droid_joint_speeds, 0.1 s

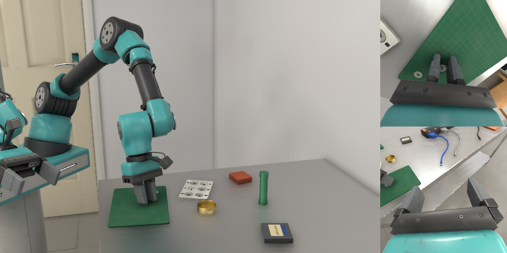R joints 2 23 137 4 -50 146, 572 -313 990, 94 3 -35, 10 -98 18, 94. L joints -17 56 82 148 -37 21, 678 -59 870, 24 -8 -97, -32 -95 0, 18. Camera 1354 -868 1375, -53 80 -28, 84 55 -2

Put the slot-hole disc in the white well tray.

[0.00, 0.00, 0.00, 0.00, 0.00, 0.00, 0.00, 0.06, -0.02, 0.00, 0.01, 0.01, -0.07, 0.83]
